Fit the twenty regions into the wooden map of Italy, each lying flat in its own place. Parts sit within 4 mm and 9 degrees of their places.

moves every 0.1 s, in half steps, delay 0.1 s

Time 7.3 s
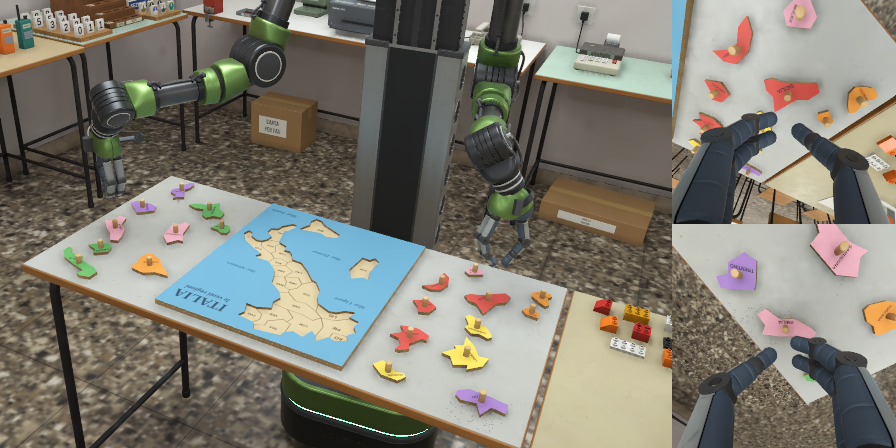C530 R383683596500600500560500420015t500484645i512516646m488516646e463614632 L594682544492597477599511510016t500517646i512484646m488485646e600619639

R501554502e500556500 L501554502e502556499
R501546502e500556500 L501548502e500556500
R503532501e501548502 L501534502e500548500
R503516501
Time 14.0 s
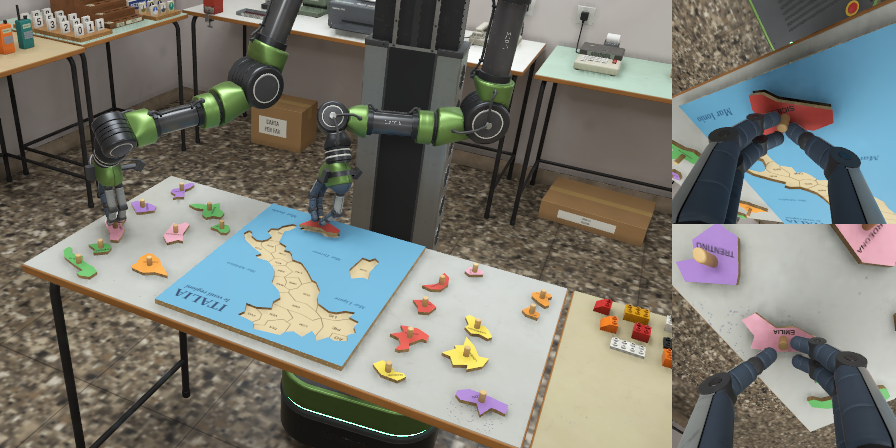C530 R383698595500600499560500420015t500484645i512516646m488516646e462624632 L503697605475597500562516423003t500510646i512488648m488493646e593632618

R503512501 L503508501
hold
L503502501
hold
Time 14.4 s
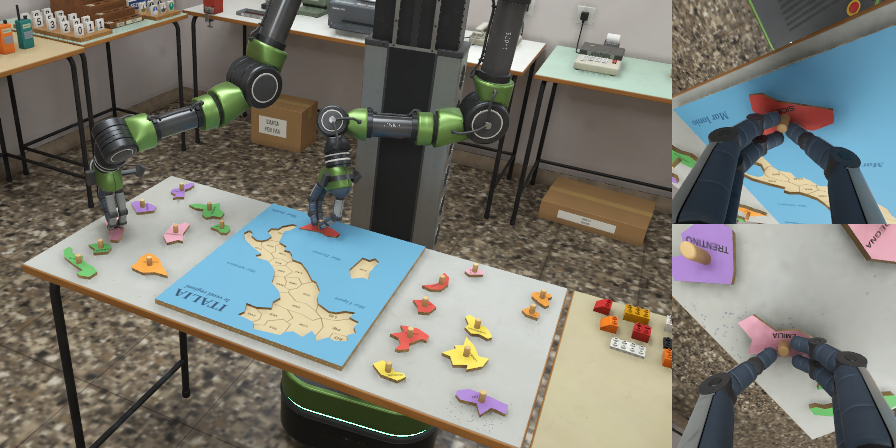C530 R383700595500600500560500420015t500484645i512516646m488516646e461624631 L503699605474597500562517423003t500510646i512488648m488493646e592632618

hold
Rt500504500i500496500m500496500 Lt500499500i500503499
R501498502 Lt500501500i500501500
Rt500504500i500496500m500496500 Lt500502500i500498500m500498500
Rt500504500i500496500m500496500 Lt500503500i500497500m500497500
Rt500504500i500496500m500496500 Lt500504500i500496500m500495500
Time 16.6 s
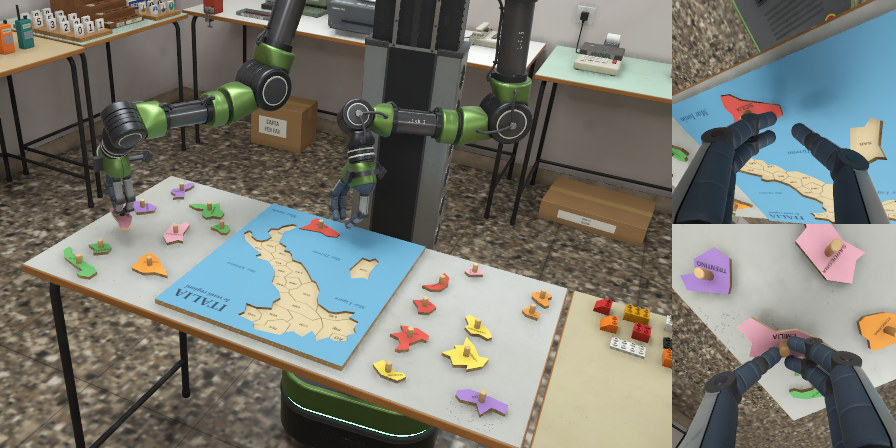C530 R391689590500600499563499422004t500489645i512512647m488507646e467626633 L520691595478598502561516423016t500517646i512483647m488484647e607631619

R621488428501482497500 L618494427502502490500
R623490427499482498500 L618494427502502490500
R624494427499482498500 L617496426502502490500
R624494427498482496500 L616496424502502490500
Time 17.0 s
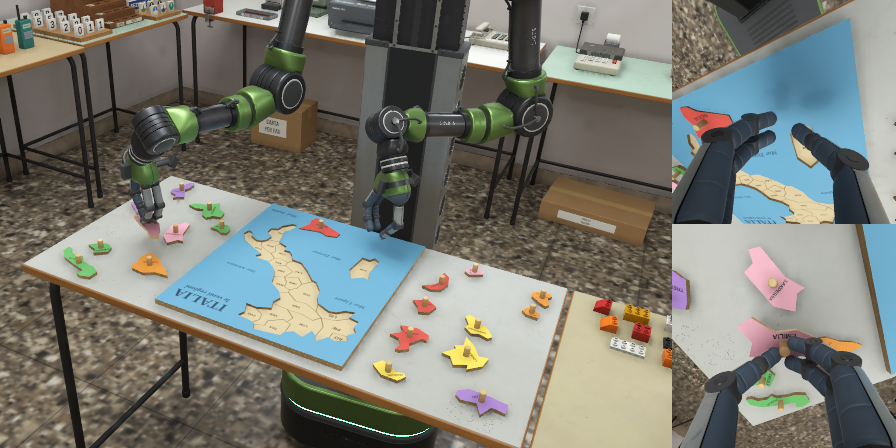C530 R412687577501600500571499430004t500489645i512512647m488507646e477629633 L541689581484599505561514422016t500517646i512483647m488484647e619628629

R623496427498482496500 L616498424502502490500
R623496427500482496500 L616498422502502490500
R623498427500482496500 L616500422502502490500
R622498426498482496500 L615500420502502490500
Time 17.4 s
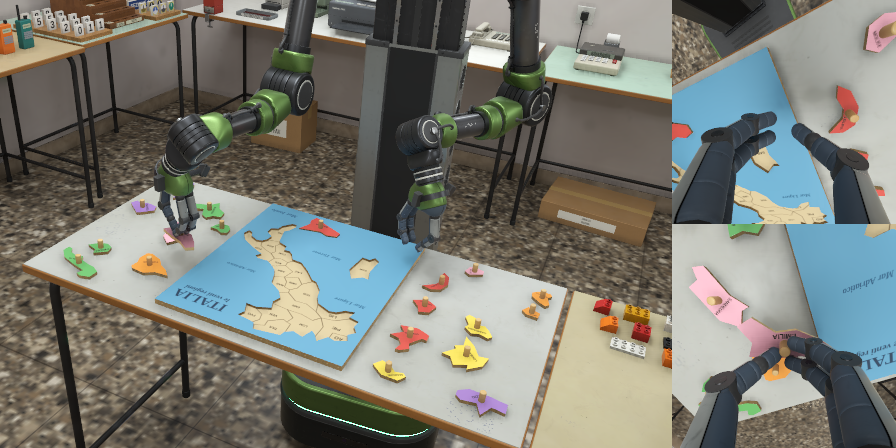C530 R430686566502600500577498436004t500489645i512512647m488507646e480629632 L558689571488599507561513422016t500517646i512483647m488484647e618627638

R623500427498482496500 L616500422502502490500
R622500426499482498500 L617500426502502490500
R623502427501482497500 L621502428502502490500
R622502426499482498500 L623504434500502491500
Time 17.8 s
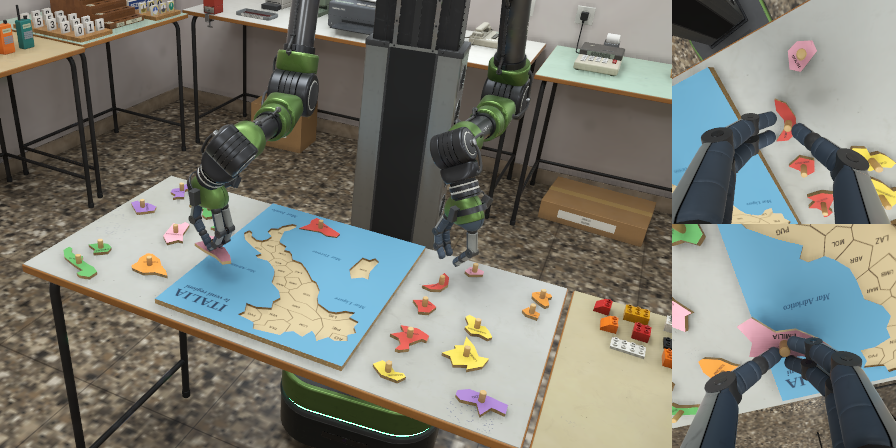C530 R452687552503600500584497446004t500489645i512512647m488507646e485627626 L579689557493599510560512421016t500517646i512483647m488484647e605627644

R623504427498482496500 L628506443497502490500
R623506427498482496500 L631506454494500492500
R623506427498482496500 L634506469490500494500
R617508430498482496500 L629508482488500494500
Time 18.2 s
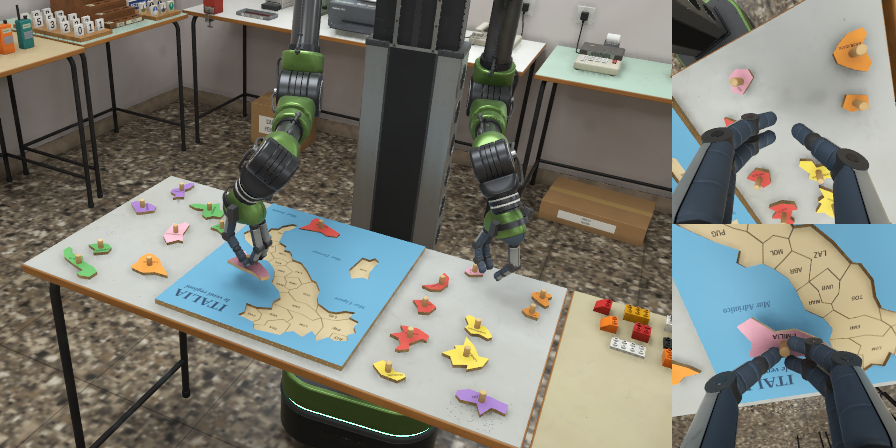C530 R472688540505600501589496455004t500489645i512512647m488507646e490624617 L599690547498600509560509421017t500517646i512483647m488484647e596628642

R607506437498484496500 L620508495487502495500
R588506448498488496500 L598508506488502497500
R566504462499490498500 L574506511488502499500
R541502476 L548504512
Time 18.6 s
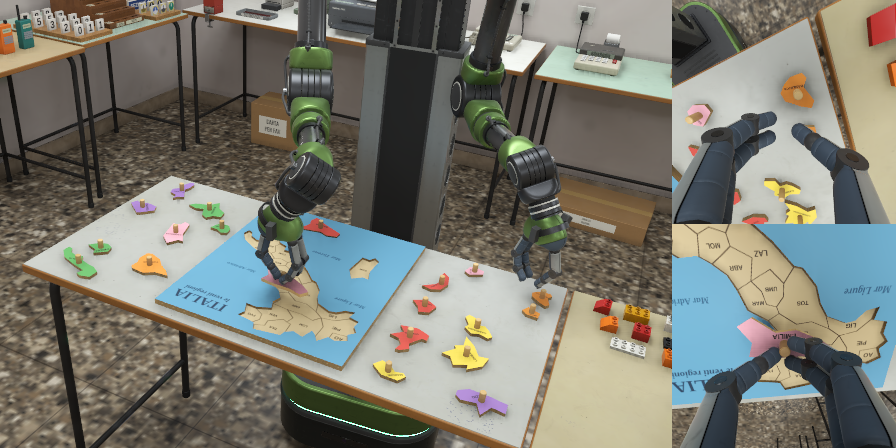C530 R487689531506600501592495462004t500489645i512512647m488507646e494621609 L617692546499600503560503420017t500517646i512483647m488484647e590628643

L526502508495500498500
hold
hold
R499500503499500498500
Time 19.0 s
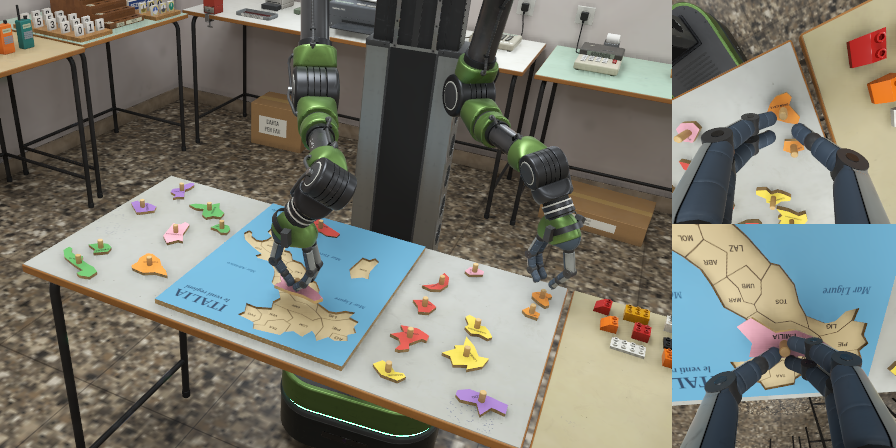C530 R492689527506600501593495464004t500489645i512512647m488507646e496619605 L623692547499600500560500420017t500517646i512483647m488484647e587628644

hold
L499498503
R501502502500500500500 L499500503
R502518504499500503500 L497510504
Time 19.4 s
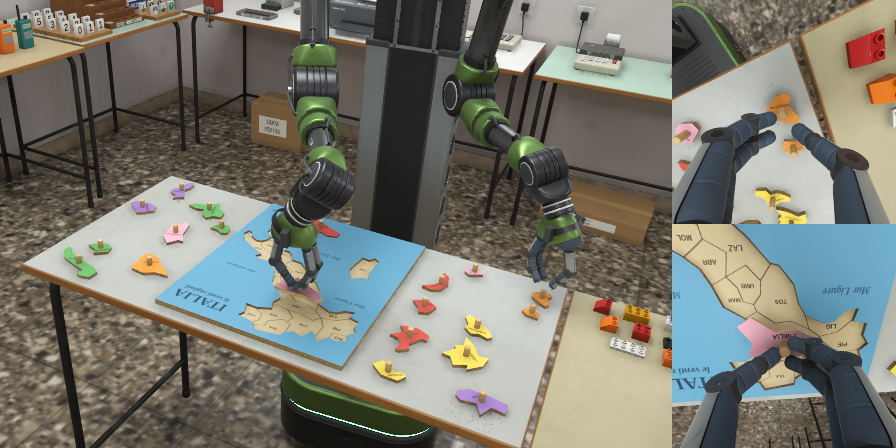C530 R492689527506600501593494464004t500489645i512512647m488507646e496619606 L623692547500600500560500420017t500517646i512483647m488484647e587628644

R502534504498502505500 L496520502
R500546504 L496530502
R499546503 L498532501
R499534503 L498530501
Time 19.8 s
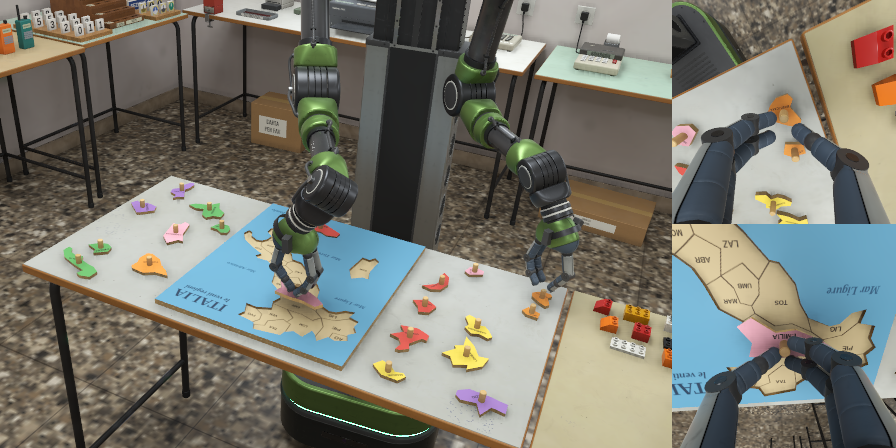C530 R493695528504600500593496463004t500489645i512512647m488507646e497618604 L623696547500600500560500420017t500517646i512483647m488484647e587628643

R496522502500498500500 L499524503
R496512502 L499518503
L499512503
R499504503
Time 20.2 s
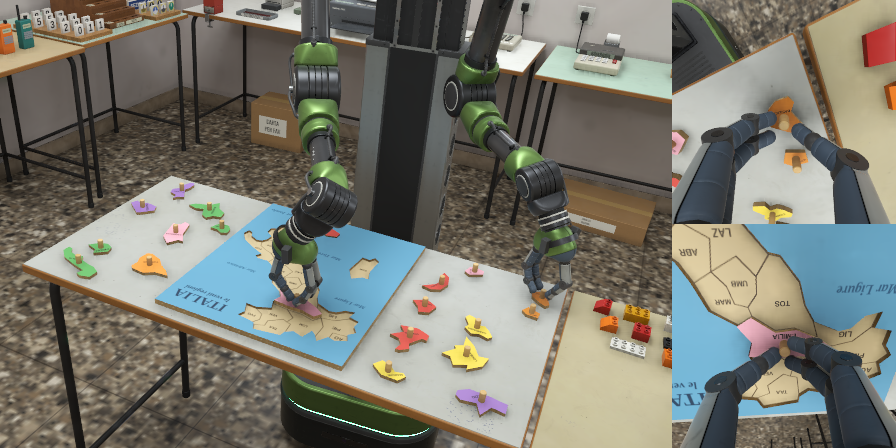C530 R492699528504600500593496464004t500489645i512512647m488507646e497617603 L622700547500600500560500420017t500517646i512483647m488484647e588628643

hold
L501500502
hold
hold
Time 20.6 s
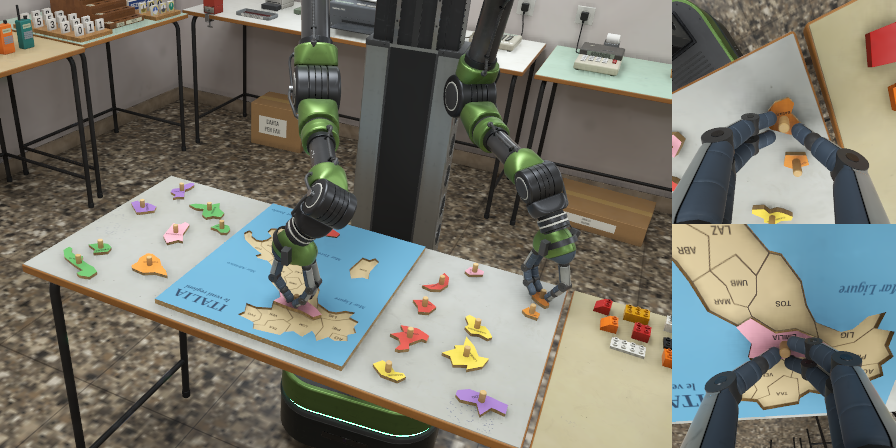C530 R492699528504600500593496464004t500489645i512512647m488507646e497617603 L622701547500600500560500420017t500517646i512483647m488484647e588628643

hold
hold
hold
R497500504 L496498502
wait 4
Rt500501500i500498499 Lt500494500i500506500m500505500
Rt500499500i500499500
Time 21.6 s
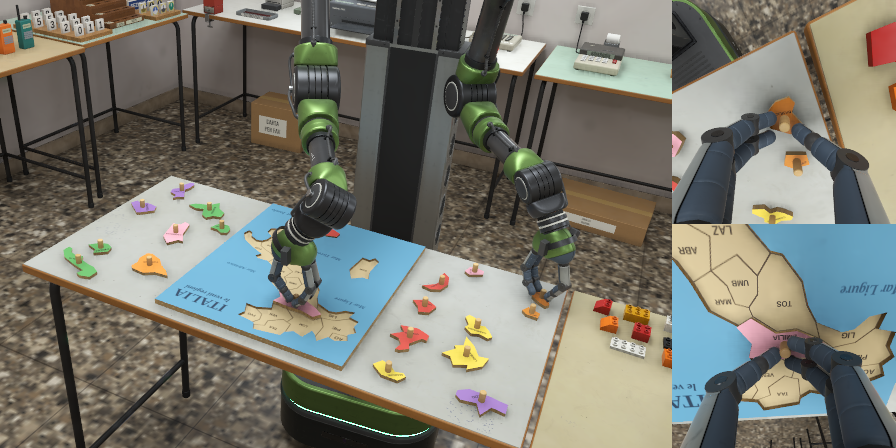C530 R492699528504600500593496464004t500489645i512512647m488507646e497617603 L622700547500600500560500420017t500517646i512483647m488484647e588628643

Rt500498500i500502500m500502500 Lt500494500i500506500m500505500
Rt500497500i500503500m500503500 Lt500494500i500507500m500505500
Rt500496500i500504500m500505500 Lt500499500i500502499m500505500
Rt500497500m500506500 Lt500500499m500505500
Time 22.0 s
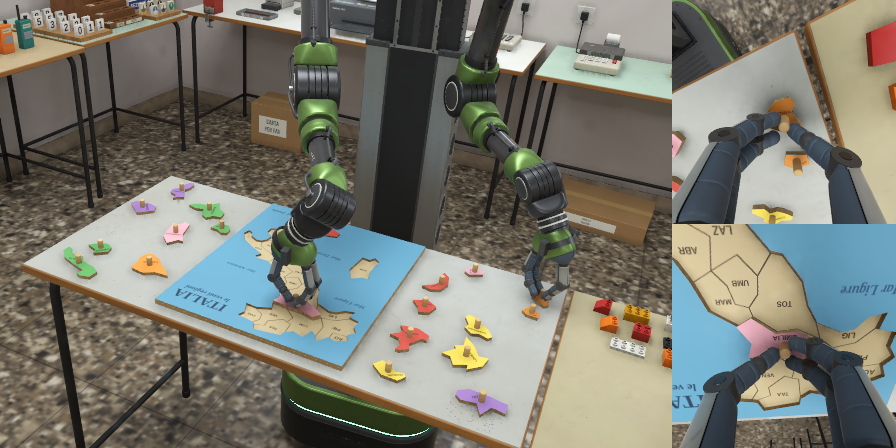C530 R492700528504600500593496464007t500487645i512514647m488508646e497617603 L622700547500600500560500420006t500511646i512488648m488490647e588628643

Rt500498500i500501500m500505501 Lt500496498i500505498m500501499
Rt500499500m500504501 Lt500494498i500506498m500500499
R498486501 L501488502
R499464503t500499500 L501466502
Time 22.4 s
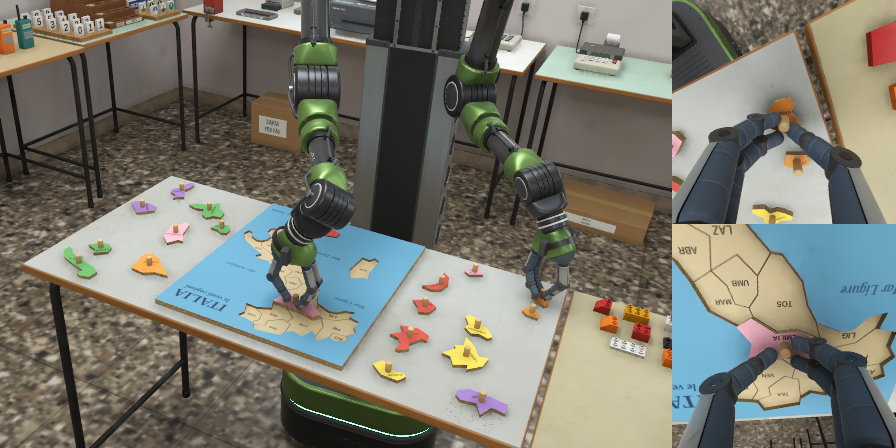C530 R492700528504600500593496464014t500484645i512516647m488514646e497617603 L622701547500600500560500420003t500511646i512488648m488493646e588628643

R495452507 L494448501t500496499
R490456516 L481440498503498501500
R476470534498500501500 L457444494504498500500
R463482556498498501500 L431454491507496501500
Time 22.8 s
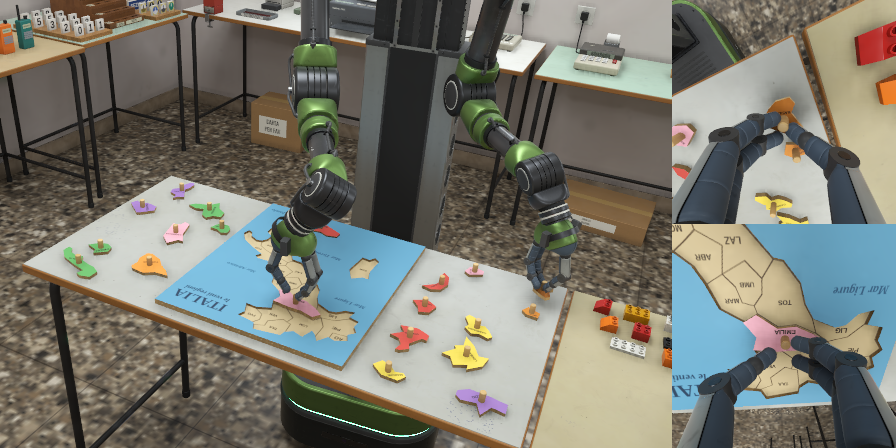C530 R491694528504600500593496464015t500483645i512516647m488515646e496619606 L621694547500600500560500420003t500510646i512488648m488493646e588628644

R446486577 L403466492507494501500
R434488594498496501500 L378478497508494503500
R424490605497496499500 L365484505508492503500
R422492611497496499500 L358488515507492501500
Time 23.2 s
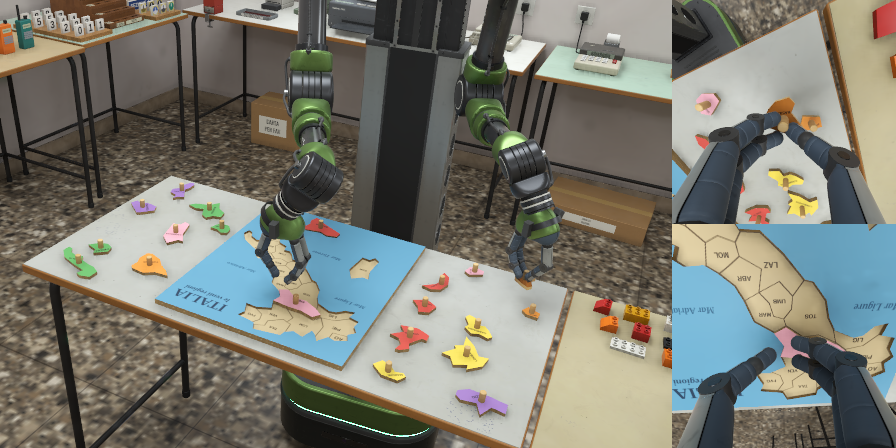C530 R483691541504600499594496466016t500483645i512516647m488515646e492627624 L605688545499600505562504422003t500510646i512488648m488493646e597628643

R422492613497496499500 L356490523505492502500
R422494613 L355492530504492503500
R422494613498496501500 L357494536502492504500
R419496613496496502500 L357496540499492503500
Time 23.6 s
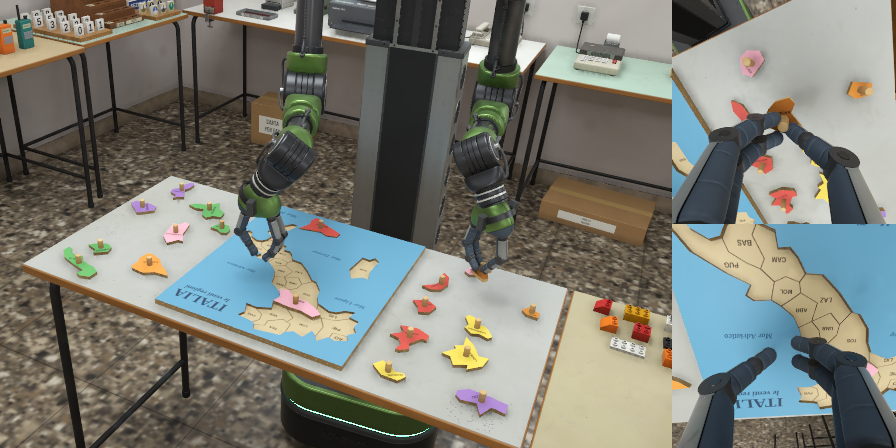C530 R470690559505600497594495468016t500483645i512516647m488515646e490631643 L582686549499600507566506425003t500510646i512488648m488493646e604629637

R419496613 L358498542499492503500
R419496613498496501500 L358498542499492503500
R421496612497496499500 L359498544500492504500
R421498612 L358498542500492504500
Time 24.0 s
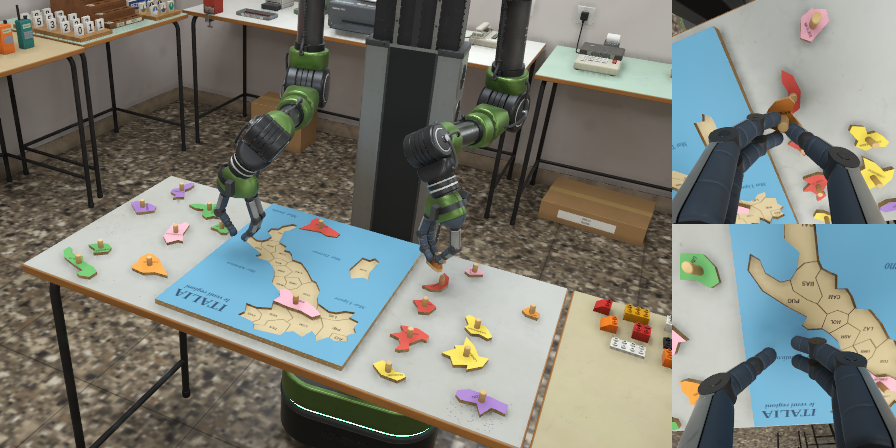C530 R458689574505600496595494469016t500483645i512516647m488515646e491632655 L562686554498600506569506427003t500510646i512488648m488493646e606630630

R421500612497496499500 L357500540500492504500
R421500612 L358500537500492504500
R421500612496496502500 L358502537500492504500
R421500612 L357502536500492504500
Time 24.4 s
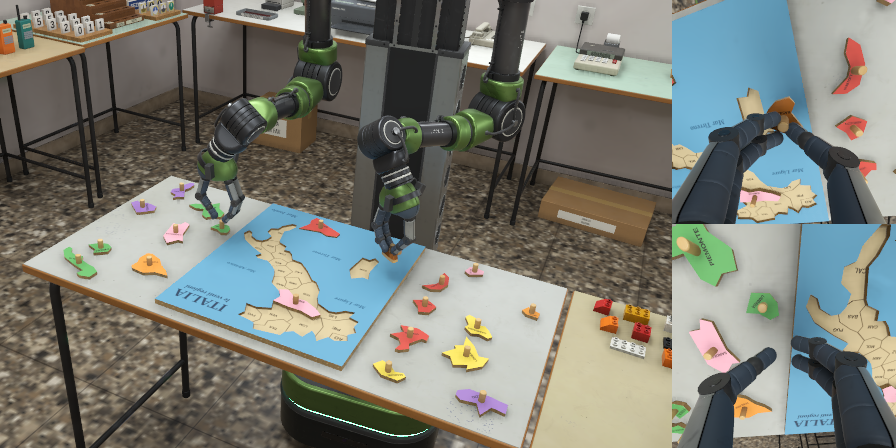C530 R443689594506600494596492472016t500483645i512516647m488515646e500630668 L536686561496600505572506431003t500510646i512488648m488493646e595632618

R422502613496496502500 L357502536500492504500
R423504613 L357502536503494505500
R424504614496496502500 L360502537502494504500
R427506615 L361504538502492504500
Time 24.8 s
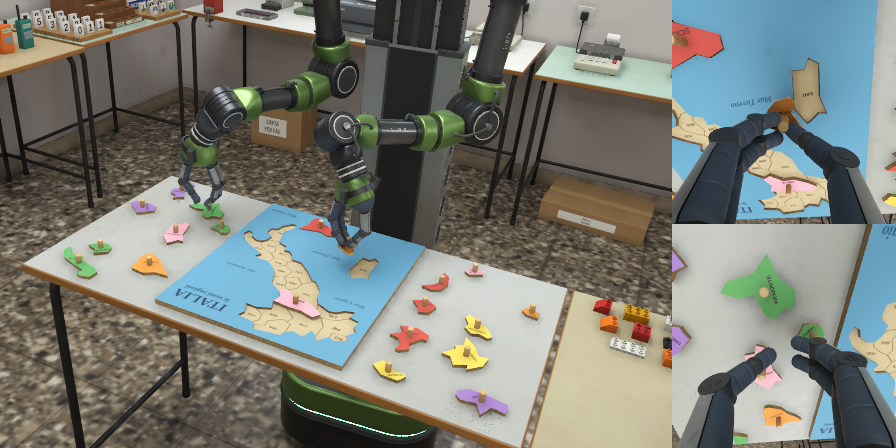C530 R432690610507599492596492474016t500483645i512516647m488515646e507629669 L515686566494600504575507434003t500510646i512488648m488493646e583631612

R430506618497496504500 L361506543501492502500
R433506619496496506500 L364506550500492500500
R438506616496496506500 L374506556501492497500
R448506608496498506500 L392506561502492495500
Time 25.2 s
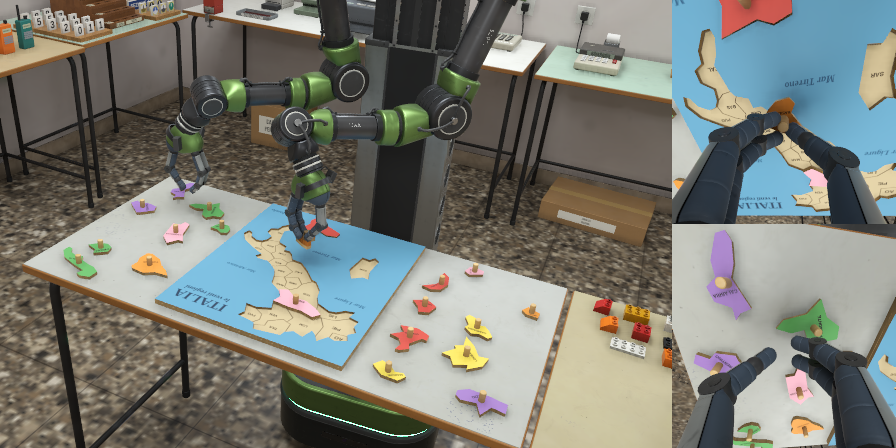C530 R420691629506599490597492476016t500483645i512516647m488515646e513628663 L492688572493600504577508437003t500510646i512488648m488493646e564626608

R460504592496498506500 L415506559501494493500
R474504570 L439504549501496493500
R485502547 L464502535
hold
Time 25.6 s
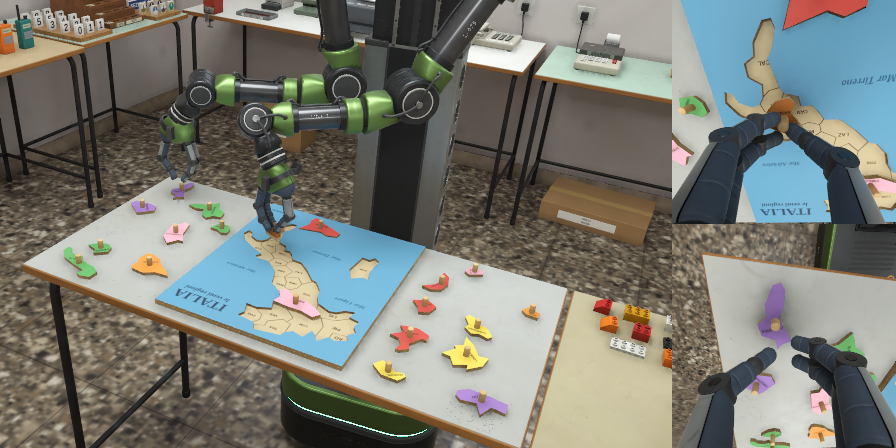C530 R412692644504599488597494477016t500483645i512516647m488515646e513629655 L476689582497600504580505440003t500510646i512488648m488493646e547618608

hold
hold
hold
hold
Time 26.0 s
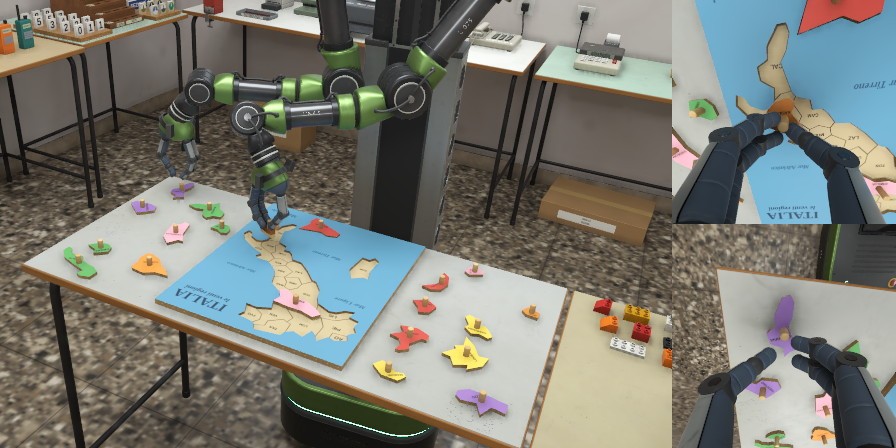C530 R411692647503599488597494478016t500483645i512516647m488515646e513629654 L474689584498600505580505440003t500510646i512488648m488493646e545616608

hold
R503498501
R504498500 L504500500
hold
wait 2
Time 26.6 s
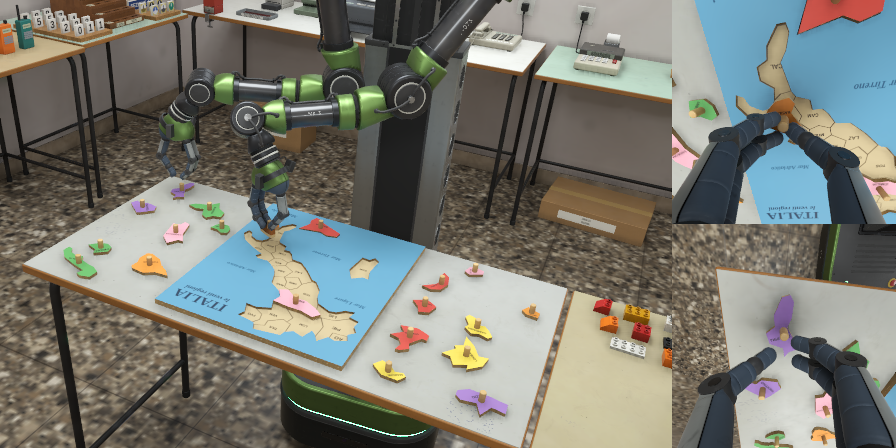C530 R411692647503599488597494478016t500483645i512516647m488515646e513629654 L474689584498600505580505440003t500510646i512488648m488493646e545616608

hold
R503508501 L502516499497502499500
R504518500 L502534499497506499500
R504528500 L502546499497506499500
R504532500498500501500 L503546501
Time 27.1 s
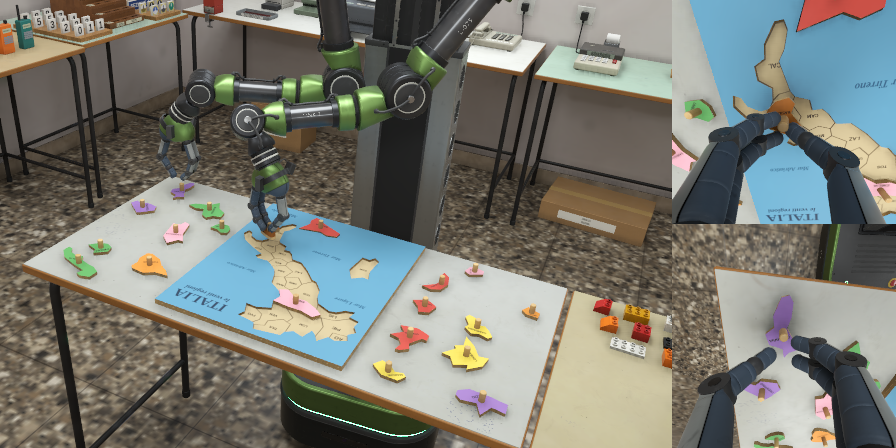C530 R411694647503599488597494478016t500483645i512516647m488515646e513629654 L474693584498600504579504439003t500510646i512488648m488493646e543616608

R503530501 L503534501498504501500
R503526501 L504522503498506501500
R501518502 L504512503
R503512501 L502508504
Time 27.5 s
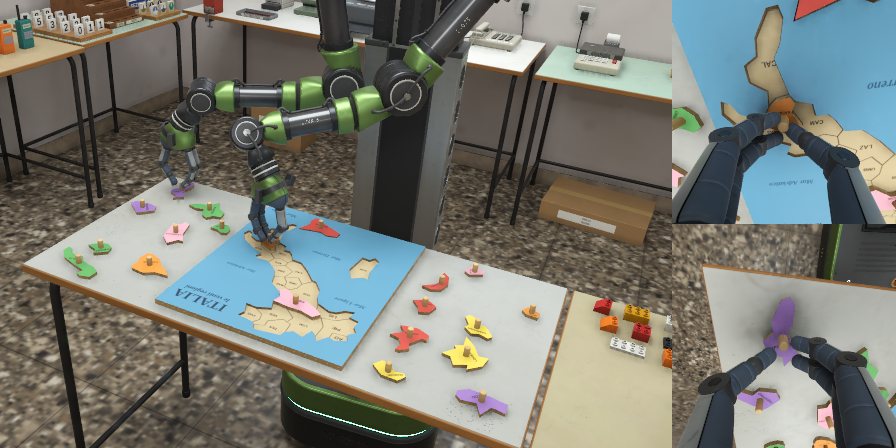C530 R412698647503599487597494478016t500483645i512516647m488515646e513629654 L474698584499600503578503437003t500510646i512488648m488493646e542615608

hold
R503502501
L503500501
hold
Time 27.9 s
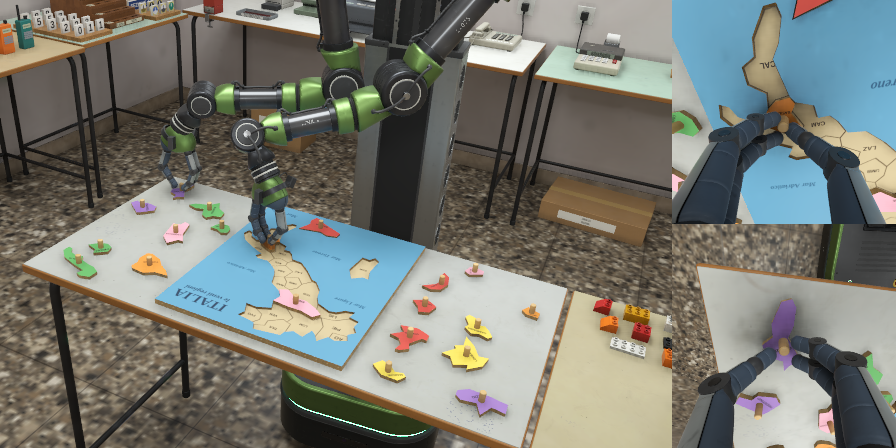C530 R412700647503599487597495478016t500483645i512516647m488515646e512629654 L474699584499600503577503436003t500510646i512488648m488493646e542615608

hold
Rt500503500i500496500m500496500 Lt500497499i500505499
Rt500504500i500495500m500495500 Lt500499500i500502500
Rt500504500i500495500m500495500 Lt500501500i500499500m500499500
Rt500504500i500495500m500495500 Lt500502500i500498500m500497500
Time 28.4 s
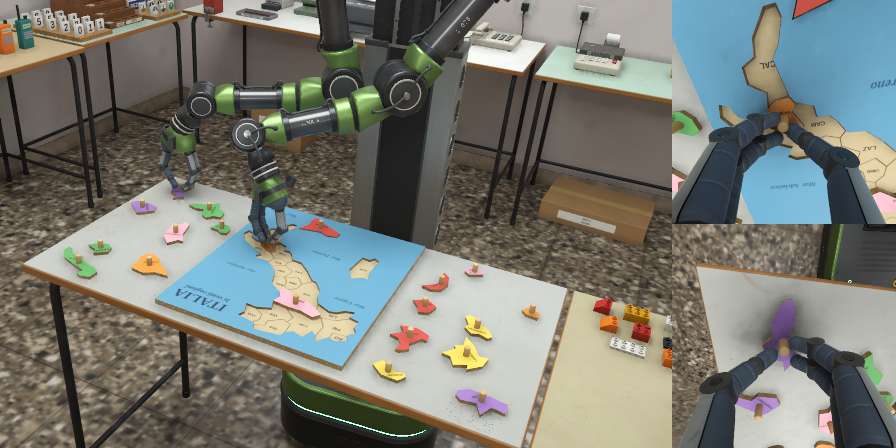C530 R412700647503599487597495478011t500485645i512513647m488513647e512629654 L474699584499600503577503436003t500510646i512488648m488493646e542615608

Rt500504500i500495500m500495500 Lt500504500i500497499m500496500
Rt500499500i500499500m500495500 Lt500505500i500496499m500495500
Rt500501500i500498499m500499500 Lt500506499m500495500
Rt500503499i500496498m500500499 Lt500503499i500499499m500495500
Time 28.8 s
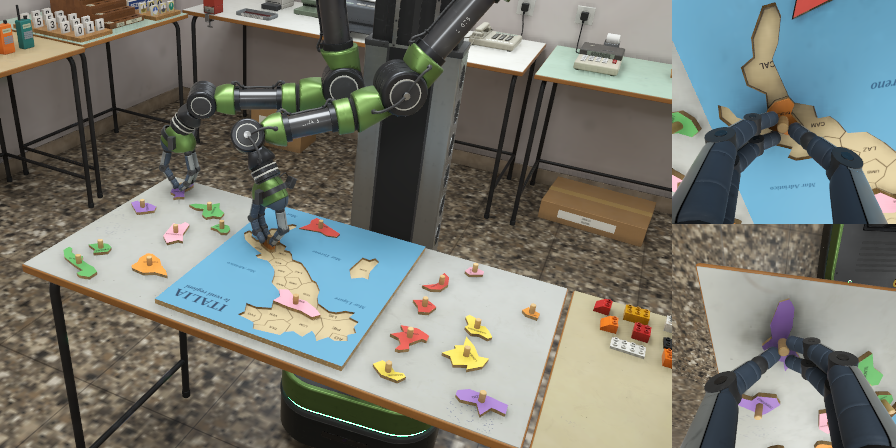C530 R412700647503599487597495478005t500487646i512511648m488507647e512629654 L474699584499600503577503436012t500515646i512484647m488488646e542615608

Rm500500499 Lm500497501
hold
R501496502 L503494501
R503478501 L503476501
